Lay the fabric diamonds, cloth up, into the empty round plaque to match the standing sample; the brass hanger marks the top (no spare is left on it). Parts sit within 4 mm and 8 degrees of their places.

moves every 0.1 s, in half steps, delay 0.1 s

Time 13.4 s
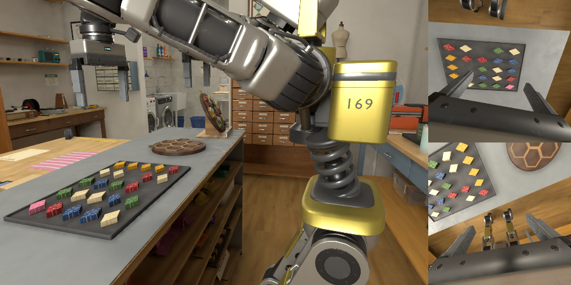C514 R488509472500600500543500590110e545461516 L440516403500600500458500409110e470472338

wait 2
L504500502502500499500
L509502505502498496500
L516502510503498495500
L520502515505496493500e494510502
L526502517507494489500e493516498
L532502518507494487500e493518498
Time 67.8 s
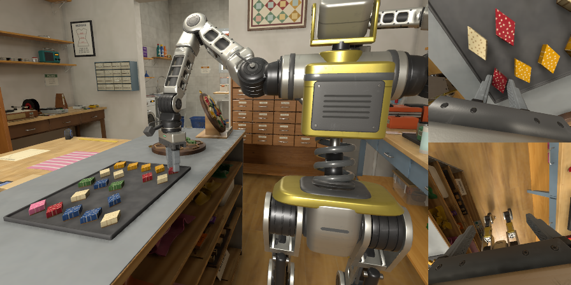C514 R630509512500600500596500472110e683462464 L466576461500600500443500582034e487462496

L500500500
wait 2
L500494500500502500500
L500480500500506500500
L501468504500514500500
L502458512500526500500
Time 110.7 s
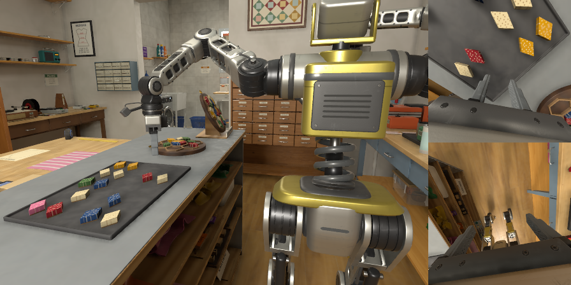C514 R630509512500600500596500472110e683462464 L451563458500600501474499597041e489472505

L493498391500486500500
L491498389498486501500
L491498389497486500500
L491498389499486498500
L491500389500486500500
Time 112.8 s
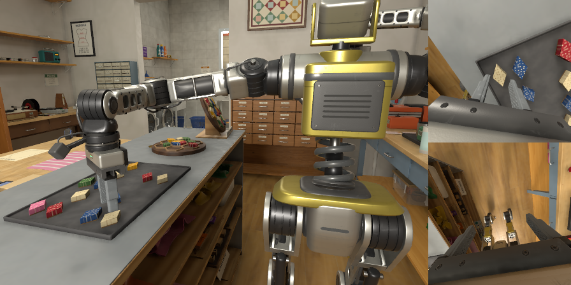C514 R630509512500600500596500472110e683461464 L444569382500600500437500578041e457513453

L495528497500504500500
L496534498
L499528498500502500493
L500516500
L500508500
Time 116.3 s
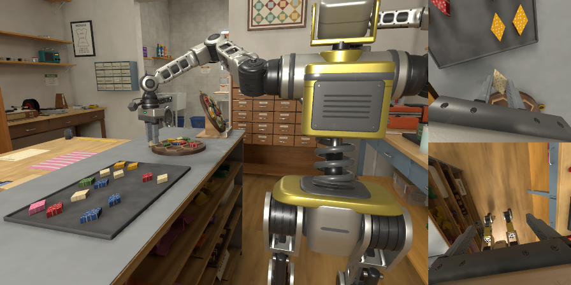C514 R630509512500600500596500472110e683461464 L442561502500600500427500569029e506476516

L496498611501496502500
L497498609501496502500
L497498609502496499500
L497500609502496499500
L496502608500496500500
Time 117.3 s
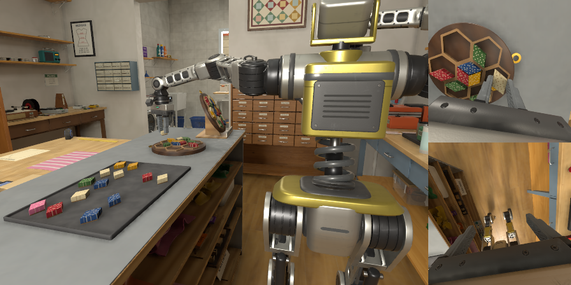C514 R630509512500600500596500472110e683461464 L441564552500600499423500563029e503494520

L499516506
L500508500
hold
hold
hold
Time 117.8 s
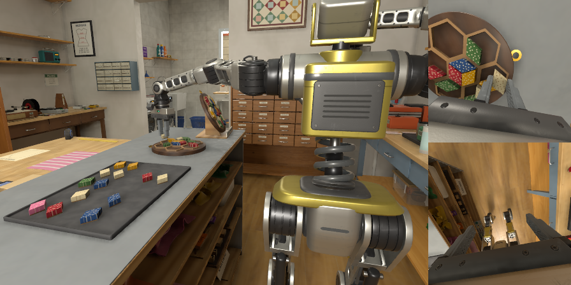C514 R630509512500600500596500472110e683461464 L441567554501600500422500562029e502496520

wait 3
L499506498
L498512497
L498516497
L499516498
L501514502
L502510503
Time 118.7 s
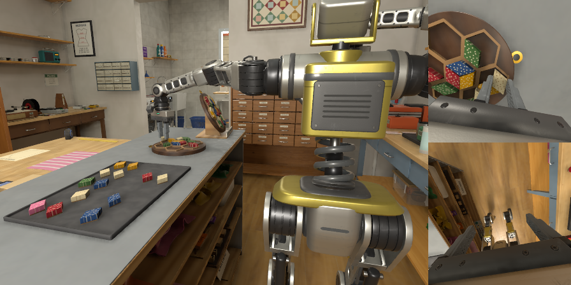C514 R630509512500600500596500472110e683461464 L441571553501600500422500562029e502498520

L502510503
L501510502
L500508500
L498506501500500500510
L498504501500500500507
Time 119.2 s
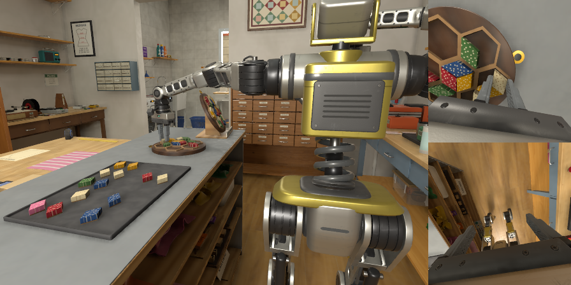C514 R630509512500600500596500472110e683461464 L441573554501600500422500562029e501499519

hold
hold
hold
hold
L498482494498500501505
L496464485
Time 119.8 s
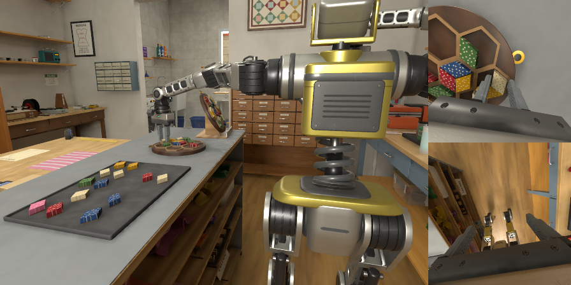C514 R630509512500600500596500472110e683461464 L441572553500600500422500562040e502499520

L490464462501504502500
L482474435500506500500
L476482415500508500500e497456492
L470488404500508500500e488462489
L470492398500506500500e482470487
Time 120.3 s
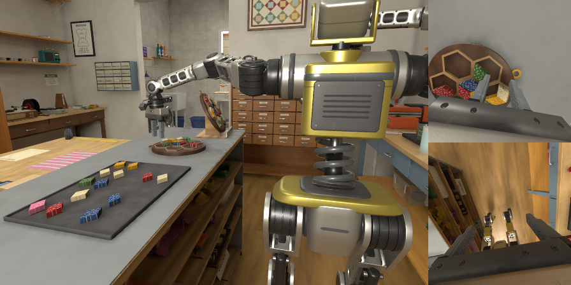C514 R630509512500600500596500472110e683462464 L435565536500600500425500567041e502489518

L470496398500506500500
L470496398499506498500
L470496398499508498500
L470496398498508501500
L470496398498506501500
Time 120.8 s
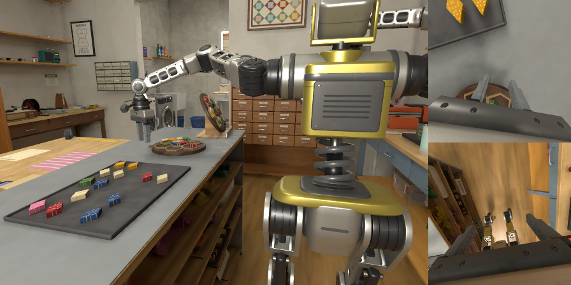C514 R630509512500600500596500472110e683462464 L427564508500600500430500571041e494483513

L470496398500506500500
L470498398500506500500
L470498398500506500500
L472496400498506501500
L472496400498508501500
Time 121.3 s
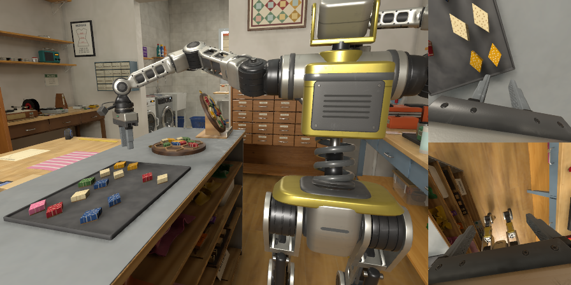C514 R630509512500600500596500472110e683462464 L419563481500600500434500575041e483482504

L469496400500508500500
L469496400500506500500
L470498398500506500500
L470500398500506500500
L470502401500506500500
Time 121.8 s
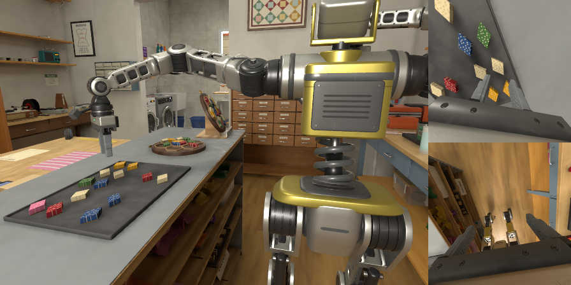C514 R630509512500600500596500472110e683462464 L411562454500600500439500579041e469487490

L473508412498508501500
L479514425498508501500
L485522448500506500500
L491528469500506500500
L496524485
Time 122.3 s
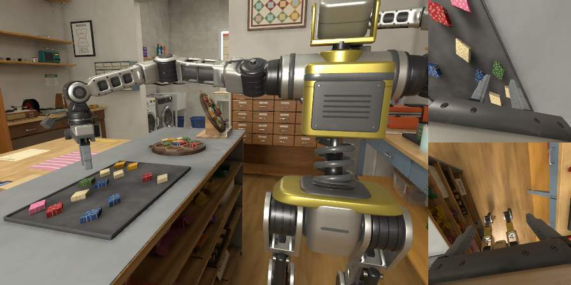C514 R630509512500600500596500472110e683462464 L406567437501600500444500583041e462495478

L499516496
L500506500500502500500
hold
hold
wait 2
L499516498
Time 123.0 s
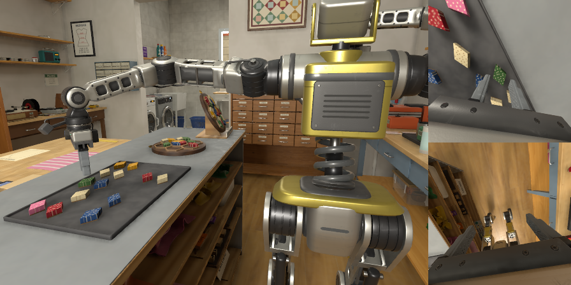C514 R630509512500600500596500472110e683461464 L405569436500600500446500584041e462496477

L499532498
L499534498
L500526500500500500493
L500514500
L500506500
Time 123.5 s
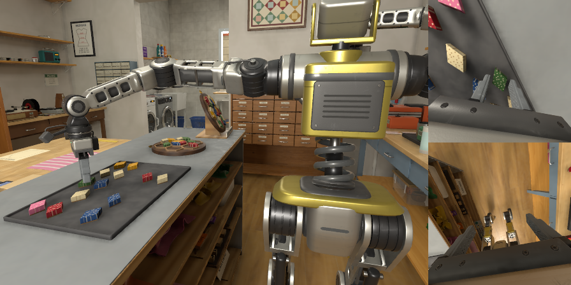C514 R630509512500600500596500472110e683461464 L405576436501600500446500584034e461498475

hold
hold
L500500500500500500486
hold
L500496500
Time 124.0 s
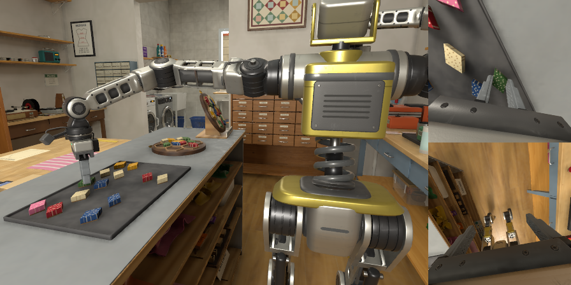C514 R630509512500600500596500472110e683462464 L405576436500600500446500584029e461498475

L500478500501502502500
L504460505501504502500
L517450522498510501500
L533450545499514498500
L549462568499516498500
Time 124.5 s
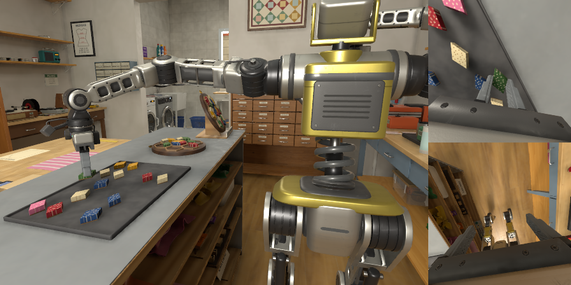C514 R630509512500600500596500472110e683461464 L408568439499600500450500587029e464492483

L562476581500516500500
L567486587500518500500
L568492589500518497500
L568494589500516497500
L568496589500516500500
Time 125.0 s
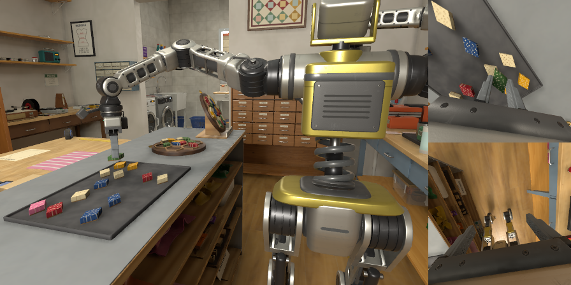C514 R630509512500600500596500472110e683461464 L425562461500600500464500593029e481478501

L568496589500516500500
L568496589500518497500
L568496589500518497500
L568496589500516500500
L568496589500516500500
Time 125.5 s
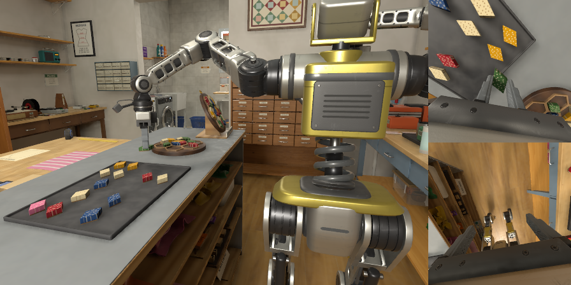C514 R630509512500600500596500472110e683461464 L443561485500600500479500598029e503471513

L568496589502516499500
L565496589502516499500
L567496590500516500500
L568498589500518500500
L567500587500518500500
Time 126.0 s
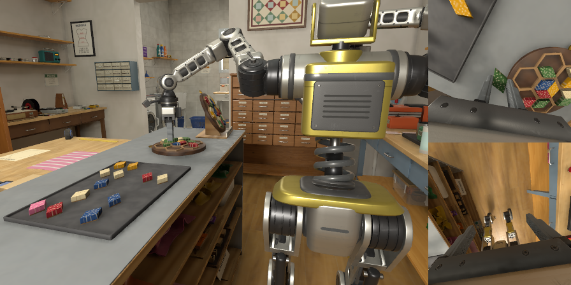C514 R630509512500600500596500472110e683461464 L462560509499600500494500600029e526470518

L559506578502516499500
L551512567502516499500
L535522547502516499500
L521528529500516500500
L508524514500512500500
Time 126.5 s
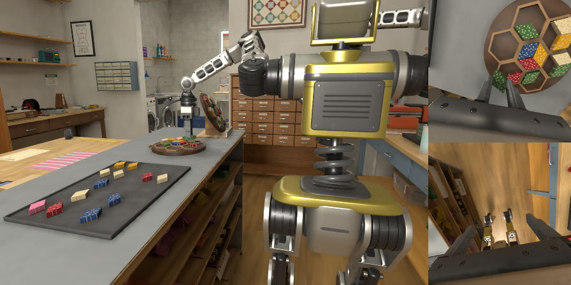C514 R630509512500600500596500472110e683461464 L475564526500600500510500600029e537473519

L502516503500508500500
L500508500
hold
hold
hold
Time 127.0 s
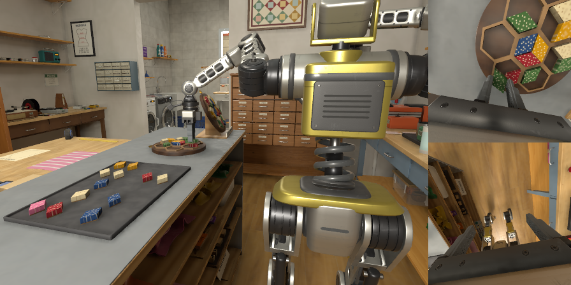C514 R630509512500600500596500472110e683462464 L476567527500600500515500599029e537474520

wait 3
L496506498
L493512498
L494516499
L498516501
L501514502
L502508503
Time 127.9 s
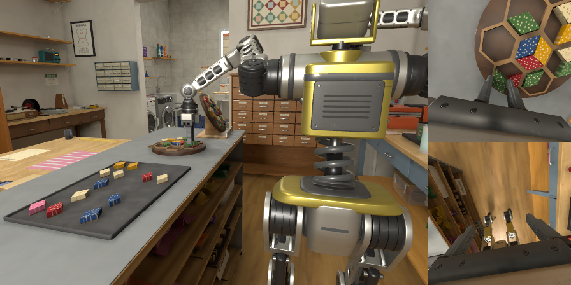C514 R630509512500600500596500472110e683462464 L475570527500600500515500599029e535476521

L502506503
L501504502500500500510
L500502500500500500507
hold
hold
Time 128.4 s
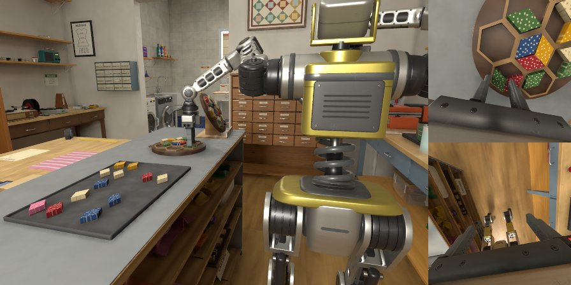C514 R630509512500600500596500472110e683462464 L475572527500600500515500599036e535477521

hold
hold
L499484496500504500505
L496466485500508500500
L489464463500518500500
L481474438500526500500
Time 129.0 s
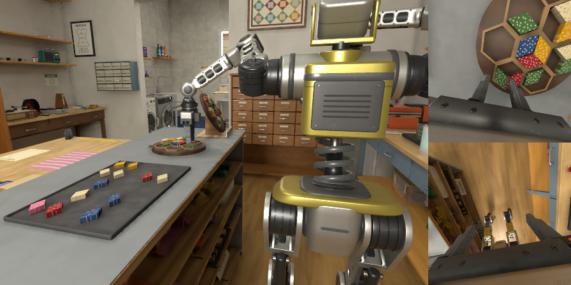C514 R630509512500600500596500472110e683461464 L474566523500600500522500598041e535473519

L474484419500530500500e458462482
L471488408499532498500
L468492402499532498500
L468496402500532500500
L470498404500532500500
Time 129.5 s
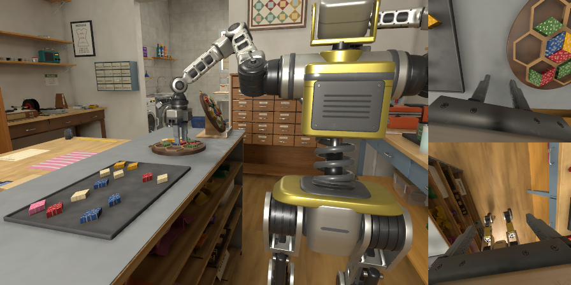C514 R630509512500600500596500472110e683461464 L466563499500600500549500587041e521464514

L468498402498532501500
L470496401498532501500
L470496401500532500500
L468498402500532500500
L468498402498532501500
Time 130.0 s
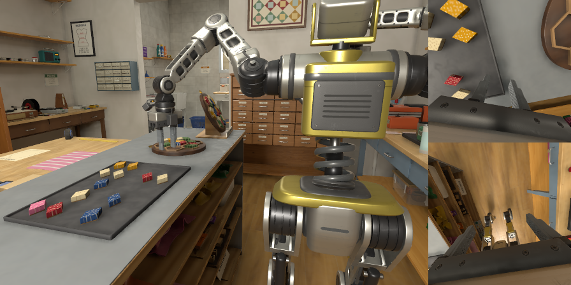C514 R630509512500600500596500472110e683461464 L458562473500600501572499570041e501459504

L468500402498532501500
L470504404500530500500
L473510414500532500500
L477514429498532501500
L484522451498532501500
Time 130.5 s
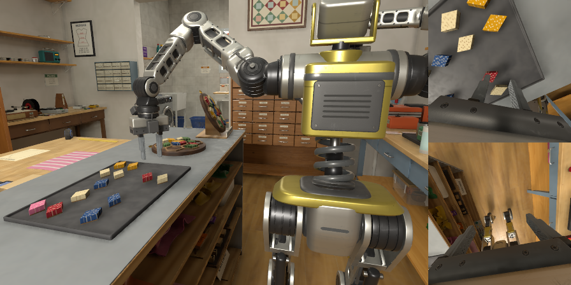C514 R630509512500600500596500472110e683461464 L450564449500600500589500546041e484461491

L492526471500530500500
L494522487500522500500
L498516497498512501500
L500508500498506501500
hold
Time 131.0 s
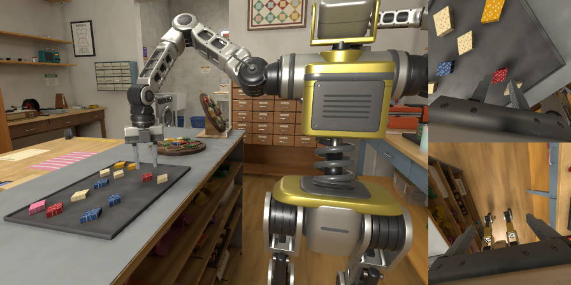C514 R630509512500600500596500472110e683461464 L449569446500600500595500530041e479463487

hold
hold
hold
L498514504500498500500
L497530505
L497534502
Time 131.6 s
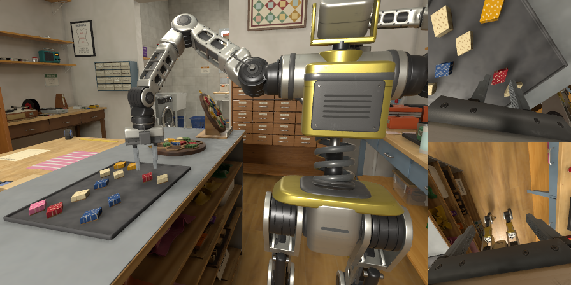C514 R630509512500600500596500472110e683461464 L448572446500600500595500530041e477465487

L500528500500500500493
L500516500e493514501
L500508500
hold
hold
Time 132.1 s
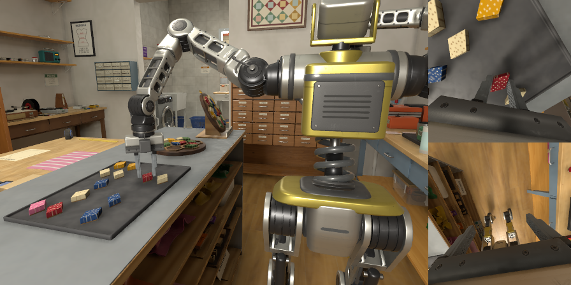C514 R630509512500600500596500472110e683462464 L448576446500600500595500530034e475468486

L500500500500500500486
hold
L500496500
L500480500500496500500
L499460506500492500500
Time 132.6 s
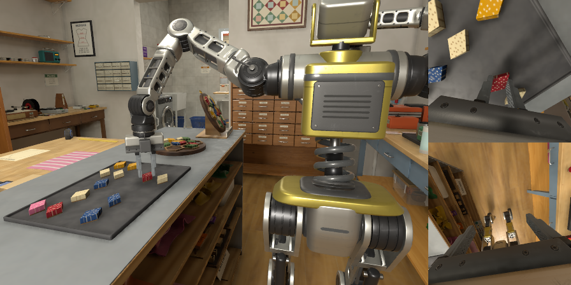C514 R630509512500600500596500472110e683462464 L448575446500600500595500531029e476467487

L497450525500482500500
L496450549500474500500
L493462577500470500500
L489474596502468499500
L488484604502468499500
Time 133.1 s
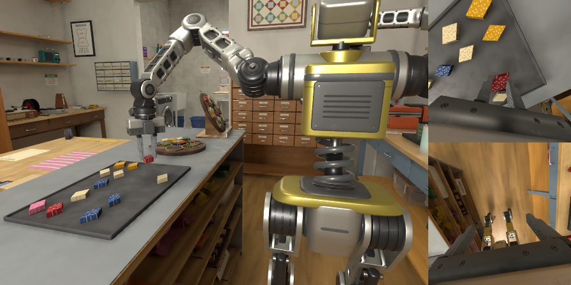C514 R630509512500600500596500472110e683462464 L447564462500600500585500552029e489462497

L488490607500468500500
L489494608500468500500
L489494608500468500500
L488494607500470500500
L488494607503470500500
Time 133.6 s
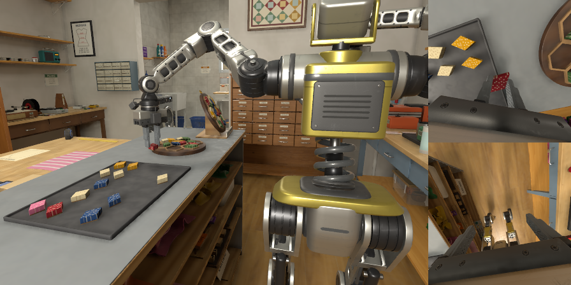C514 R630509512500600500596500472110e683462464 L444562490500600499567501574029e501467509

L489496606503468500500
L489496606500468500500
L488498607500468500500
L488500607501468502500
L491506594503468500500
